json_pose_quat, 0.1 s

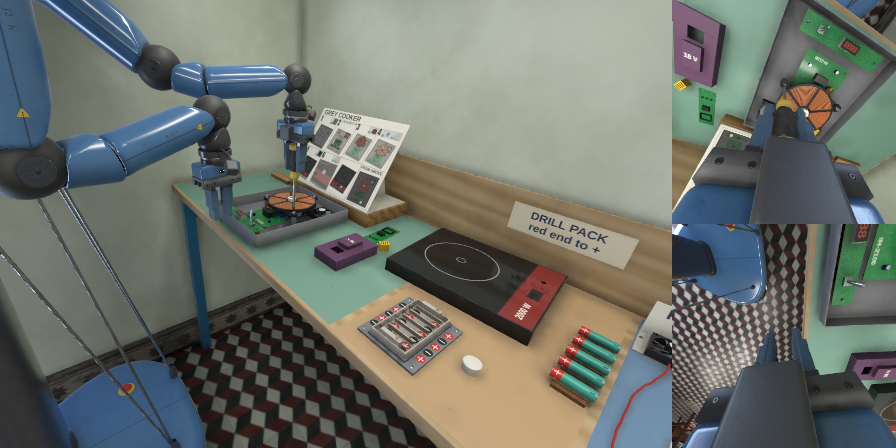R 350 -138 971, 0 0 -100, 99 15 0, 24. L 588 -98 1044, 0 0 -100, -26 97 0, 30. Base. Camera 80 -840 1295, 61 67 -43, 76 -65 7
{"right": {"position": [0.350, -0.138, 0.971], "rotation": [0.002, 0.654, 0.757, 0.001], "gripper": 0.024}, "left": {"position": [0.588, -0.098, 1.044], "rotation": [0.001, -0.129, 0.992, 0.001], "gripper": 0.030}, "base": [0.000, 0.000, 0.000]}

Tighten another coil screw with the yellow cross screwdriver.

{"right": {"position": [0.350, -0.138, 0.972]}, "left": {"position": [0.588, -0.097, 1.047], "rotation": [0.000, -0.320, 0.947, 0.001], "gripper": 0.000}}
